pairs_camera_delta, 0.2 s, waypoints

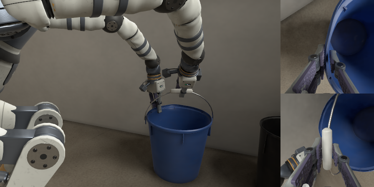R 164 -11 838, 3 46 88, -3 89 -46, 20. L 83 74 1017, 13 94 31, 62 17 -77, 9. Camera 625, -1 -96 -29

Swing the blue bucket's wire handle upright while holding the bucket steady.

R: position x=+1 y=-10 z=+23 rotation rx=+0.4 ry=+0.2 rz=-0.2 grip=-3 | L: position x=+0 y=+0 z=+0 rotation rx=+0.1 ry=+0.1 rz=+0.3 grip=-2
